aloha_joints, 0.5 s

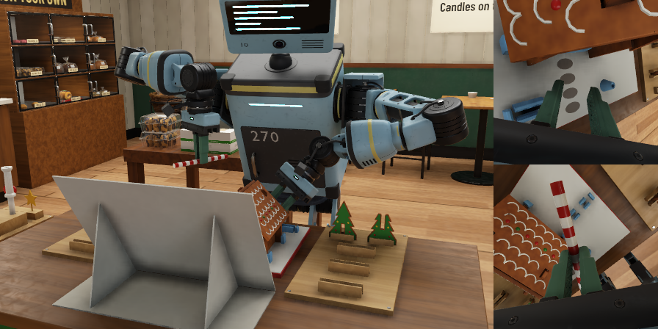R joints 140 26 -103 99 -69 85 101, 481 -96 214, -1 0 -100, -53 -85 1, 11. L joints 117 49 -114 138 40 -41 95, 395 69 65, 34 -59 -73, -35 -80 48, 31. Torso joints 417. Base. Camera 1628 480 515, -90 -35 -24, -36 93 -1
[2.035, 0.855, -1.990, 2.406, 0.691, -0.707, 1.662, 0.28, 2.440, 0.458, -1.803, 1.727, -1.198, 1.484, 1.765, 0.10, 0.417, 0.000, 0.000, 0.000]

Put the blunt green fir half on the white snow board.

[2.432, 1.011, -2.184, 2.390, 1.451, -0.668, 0.750, 0.28, 2.382, 0.148, -1.728, 1.366, -1.190, 1.554, 1.387, 0.00, 0.417, 0.000, 0.000, 0.000]
